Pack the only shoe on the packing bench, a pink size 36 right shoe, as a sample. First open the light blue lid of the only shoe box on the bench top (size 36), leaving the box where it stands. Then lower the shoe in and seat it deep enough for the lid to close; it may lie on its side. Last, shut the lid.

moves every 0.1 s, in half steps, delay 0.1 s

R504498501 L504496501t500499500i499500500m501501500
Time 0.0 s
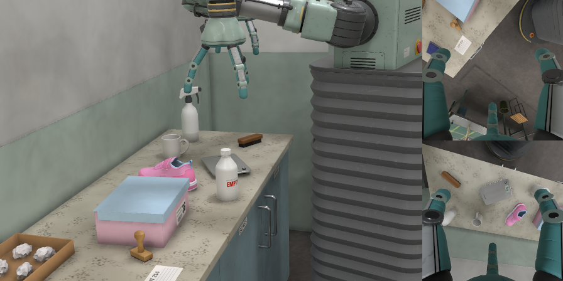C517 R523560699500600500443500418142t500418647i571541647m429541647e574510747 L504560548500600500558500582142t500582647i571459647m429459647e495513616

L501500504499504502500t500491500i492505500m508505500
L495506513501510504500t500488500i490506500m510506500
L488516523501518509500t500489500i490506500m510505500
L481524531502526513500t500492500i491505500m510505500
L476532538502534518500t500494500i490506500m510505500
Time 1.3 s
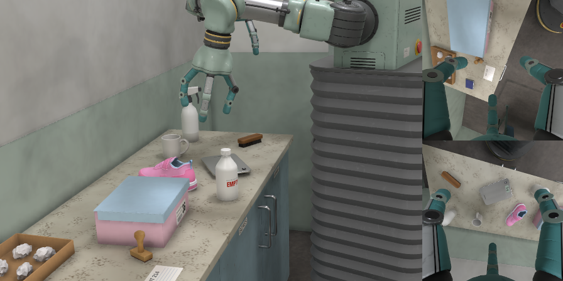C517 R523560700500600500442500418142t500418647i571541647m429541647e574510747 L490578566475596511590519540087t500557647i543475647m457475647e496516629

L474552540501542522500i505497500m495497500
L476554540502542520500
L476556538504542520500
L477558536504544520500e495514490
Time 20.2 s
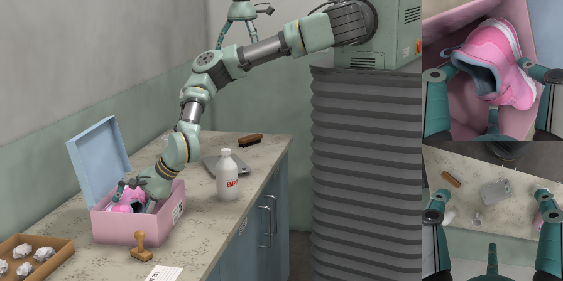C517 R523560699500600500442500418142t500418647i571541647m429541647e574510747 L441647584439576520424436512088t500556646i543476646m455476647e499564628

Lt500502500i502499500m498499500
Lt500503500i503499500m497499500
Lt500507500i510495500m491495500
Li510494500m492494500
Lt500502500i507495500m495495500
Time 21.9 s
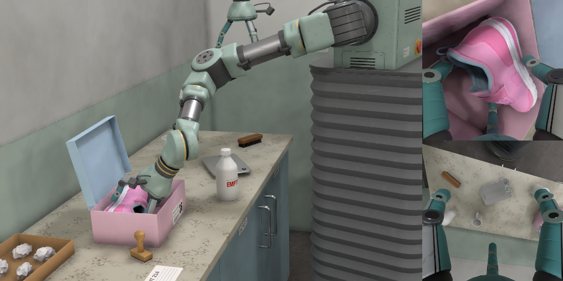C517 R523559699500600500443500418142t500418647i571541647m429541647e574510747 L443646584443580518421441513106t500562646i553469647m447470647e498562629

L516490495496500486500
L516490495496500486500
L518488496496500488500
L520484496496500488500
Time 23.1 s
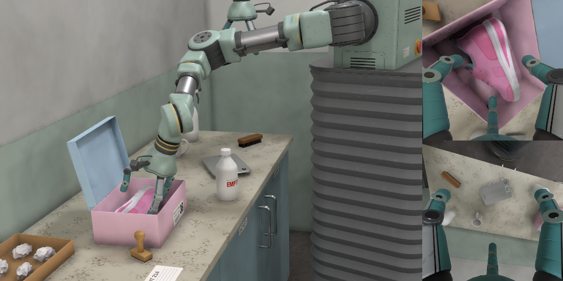C517 R523559699500600500442500418142t500418647i571541647m429541647e574510747 L451633582461591514410459516106t500562646i553469647m447470647e496547633

L506384502502484488500
L503378503506472487500
L497378509512462485500
L488378515512458485500
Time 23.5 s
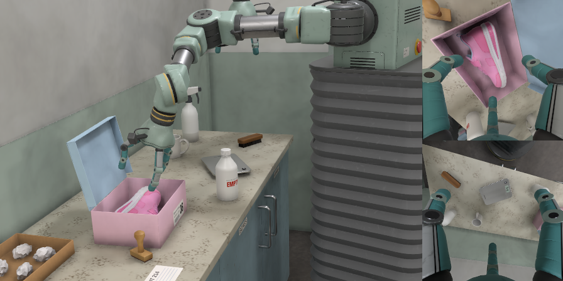C517 R523559699500600500442500418142t500418647i571541647m429541647e574510747 L452614582466593512406466505106t500562646i553469647m447470647e496530635

L475382523512458485500
L463388527511458487500
L448396535511458487500
L436406539512456485500
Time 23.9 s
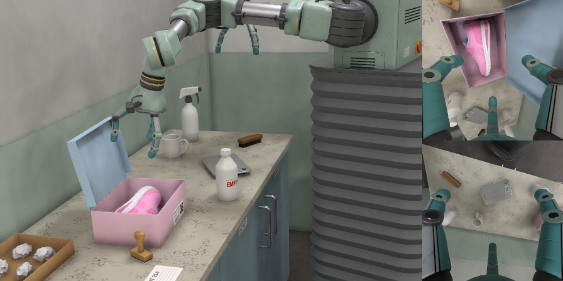C517 R523559699500600500443500418142t500418647i571541647m429541647e574510747 L447595586472595511406474479106t500562646i553469647m447470647e498520638

L422420543512456485500
L413438544513456487500
L410458541510462489500
L414478536509468492500
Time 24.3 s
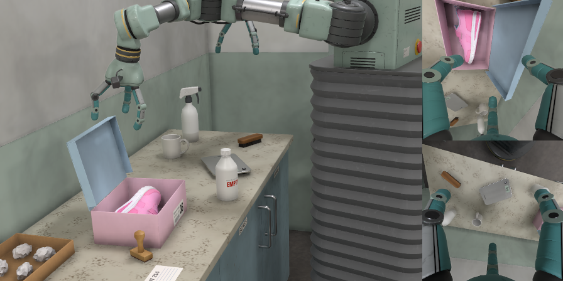C517 R523560699500600500442500418142t500418647i571541647m429541647e574510747 L433582593478597511413485453106t500562646i553469647m447470647e497520634

L426494530506478494500
L442504522
L463506515
L483502507
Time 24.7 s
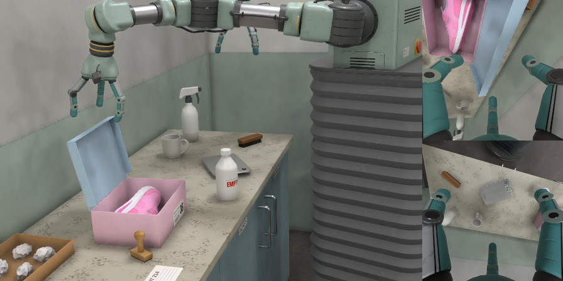C517 R523560699500600500443500418142t500418647i571541647m429541647e574510747 L420581598481598511419490443106t500562646i553469647m447470647e494525624

hold
hold
hold
hold
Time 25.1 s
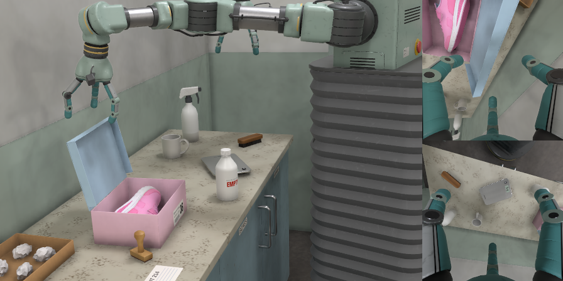C517 R523559699500600500442500418142t500418647i571541647m429541647e574510747 L418582598480597511419490443106t500562646i553469647m447470647e493525624

hold
hold
hold
L506496500
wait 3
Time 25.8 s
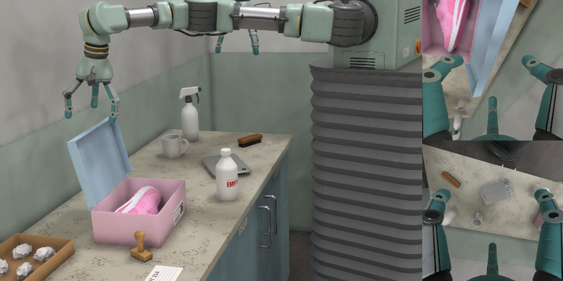C517 R523559699500600500443500418142t500418647i571541647m429541647e574510747 L418582598480597511419490443106t500562646i553469647m447470647e493525624

L495510502t500493500i496502500m504502500
L484526503501500503500
L480552502t500494500i496502500m504502500
L483566500501500504500t500498500i496502500m504502500
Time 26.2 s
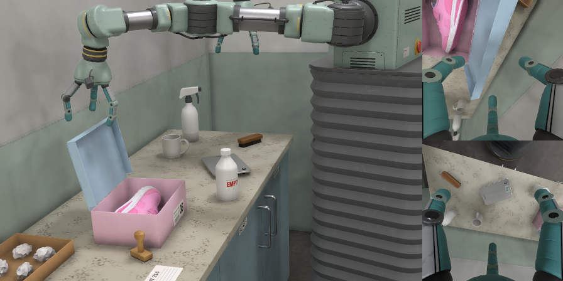C517 R523559699500600500442500418142t500418647i571541647m429541647e574510747 L416586599479597512419490443097t500555646i550471647m451472647e493528621

L496570499501500504500i497502500
L509560499m502501500
L527538496501500503500i496502500m504502500
L541518493501500503500t500494500i490506499m510506499
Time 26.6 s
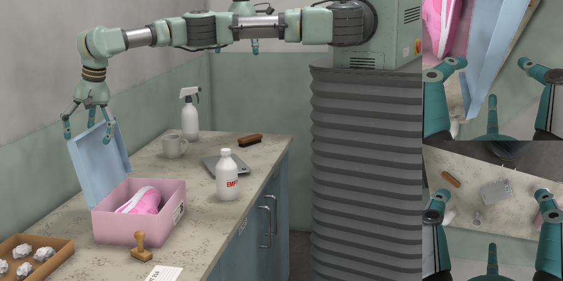C517 R523560699500600500443500418142t500418647i571541647m429541647e574510747 L416598598478597512419489443092t500555647i547473647m454473647e493535622

L558500486502500505500t500499500i498501500m502501500
L572492482502500505500i502499500m497498500
L591496476505500510500m494496500e519466562
L606506473506500513500
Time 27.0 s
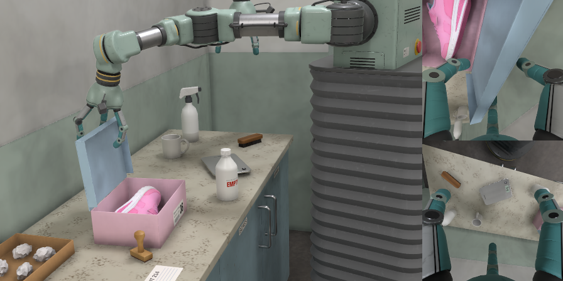C517 R523559699500600500442500418142t500418647i571541647m429541647e574510747 L426598595474596514419487442089t500553647i545474646m454474647e495532632

L617522473509500516500i502499500m498499500
L618534471509500516500
L612550471511500518500
L603564472511500518500m501500500
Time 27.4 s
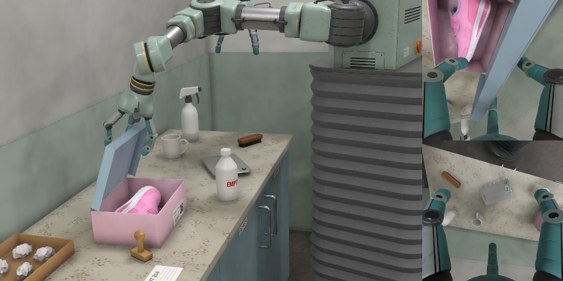C517 R523559699500600500442500418142t500418647i571541647m429541647e574510747 L445603591464591520421482441092t500554647i547473646m453473646e497527638

L586582477511500518500
L570596482511500518500
L554598485509500516500
L545590486507500515500e490572461
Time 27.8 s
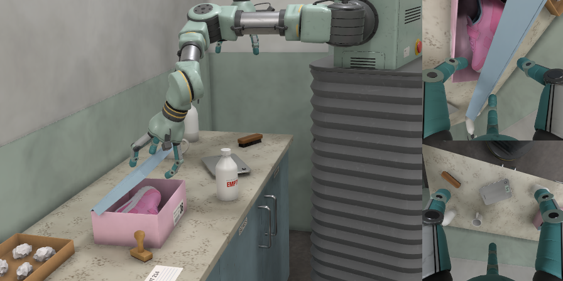C517 R523559699500600500443500418142t500418647i571541647m429541647e574510747 L458619587454585525424477440092t500554647i547473646m453473646e495536633

L529572491506500513500
L516558497
L504542499502500505500
L501530503
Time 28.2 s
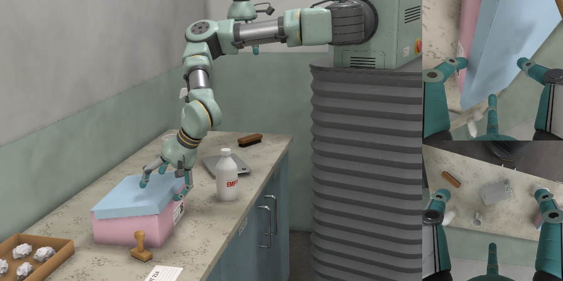C517 R523559699500600500442500418142t500418647i571541647m429541647e574510747 L461631586449582528425474439092t500554647i547473646m453473646e495545629

L500518500
L502512501
L502508501
L502504501
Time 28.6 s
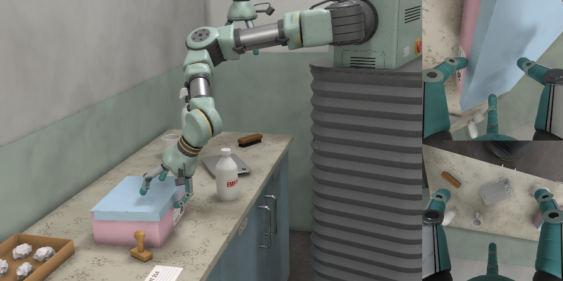C517 R523560699500600500442500418142t500418647i571541647m429541647e574510747 L460634586449581528425474439092t500554647i547473646m453473646e495548628

L502504501
L502502501
L502504501
L503504499
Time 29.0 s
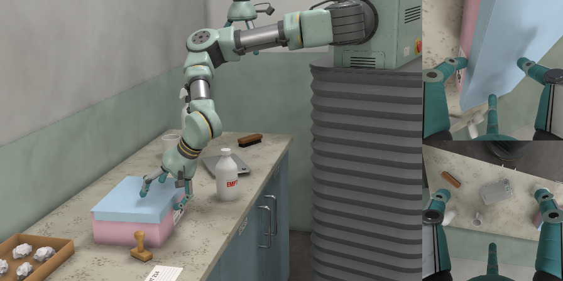C517 R523559699500600500442500418142t500418647i571541647m429541647e574510747 L460635586449581528425474439092t500554647i547473646m453473646e495550628

L504504499
L504502499501500503500
L504502501
L502502501
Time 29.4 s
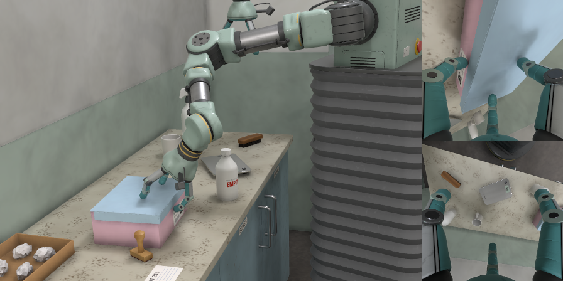C517 R523559699500600500442500418142t500418647i571541647m429541647e574510747 L460637586448581528425474439092t500554647i547473646m453473646e495551628

hold
hold
hold
L518486496501500503500t500504500i503498500m497498500
L532472492501500504500t500513500i510494500m489494500e493478489
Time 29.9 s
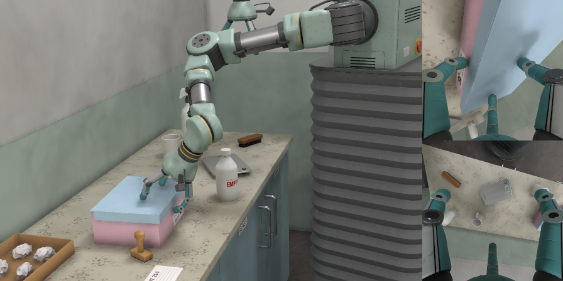C517 R523559699500600500443500418142t500418647i571541647m429541647e574510747 L460637586448581528425474439092t500554647i547473646m453473646e495551628

L544446490500500500500t500518500i517490500m482490500
L541424491498500493500t500522500i521488500m479488500
L527404495497502484500t500515501
L513400500496502482500
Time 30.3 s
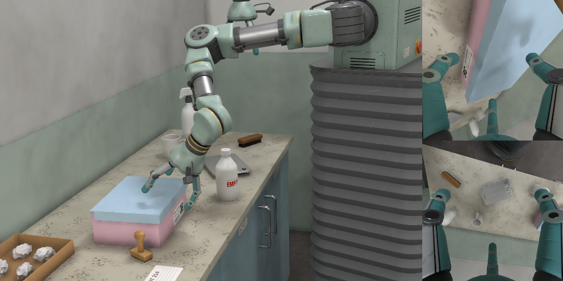C517 R523559699500600500443500418142t500418647i571541647m429541647e574510747 L467628584449581528425474439137t500576647i567462647m433461647e494541627

L502412501496500482500t500505499
L500434500496500486500t500503499
L500460500t500501499
hold
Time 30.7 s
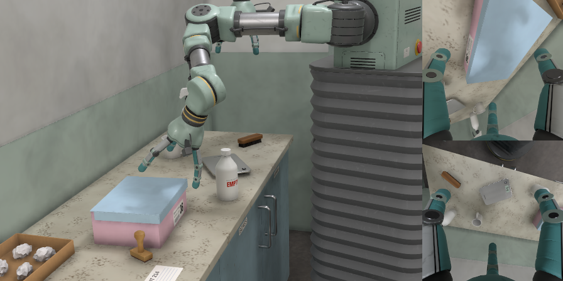C517 R523559700500600500442500418142t500418647i571541647m429541647e574510747 L467615585458587526423480440142t500582647i571459647m429459647e495530631

L502492501
hold
L502496501500500500500
hold
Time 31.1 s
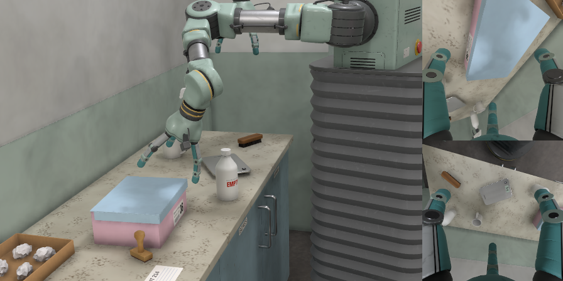C517 R523559699500600500443500418142t500418647i571541647m429541647e574510747 L467613584458587526422481440142t500581646i571459647m429459647e495530631

hold
hold
hold
hold
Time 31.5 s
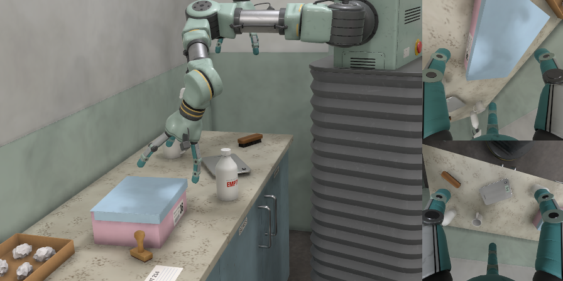C517 R523559699500600500443500418142t500418647i571541647m429541647e574510747 L467613585458587526422481440142t500581646i571459647m429459647e495530631

L502498501
hold
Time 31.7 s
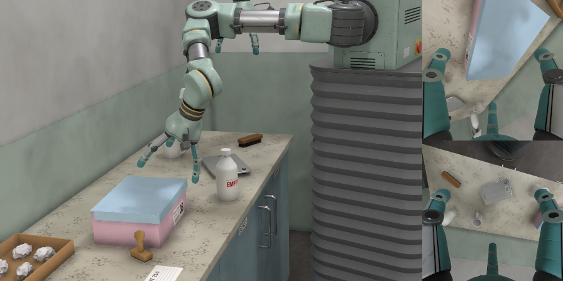C517 R523559699500600500442500418142t500418647i571541647m429541647e574510747 L467613585458587526422481440142t500581646i571459647m429459647e495530631

hold
hold
hold
hold
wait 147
done
